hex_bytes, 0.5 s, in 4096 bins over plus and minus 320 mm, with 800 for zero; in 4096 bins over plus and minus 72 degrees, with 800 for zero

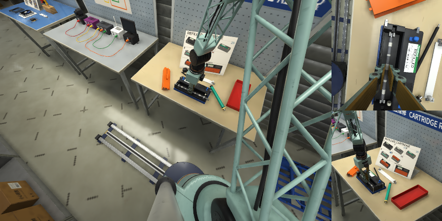R 207 708 578, 8 99 12, 53 -14 84, 11. Camera 759, 0 88 48, 100 0 0

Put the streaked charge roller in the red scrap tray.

7C285669E80A80183AFFF
